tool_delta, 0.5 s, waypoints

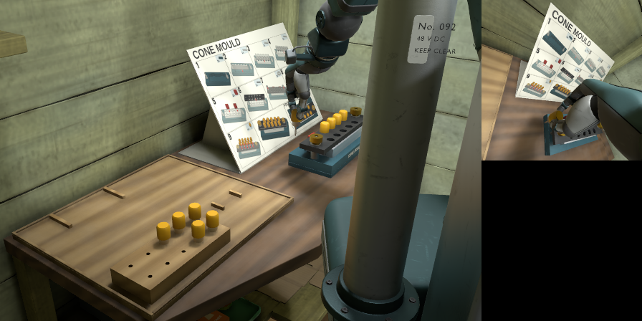R 121 353 958, -1 100 -1, -31 1 95, 8, tips 15 31 124, 15 62 125, 7 45 63. Base. Camera 515, 0 44 90, 100 -1 0

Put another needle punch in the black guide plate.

R416564510500500515492t501513496i502488496m500500500 B500500500
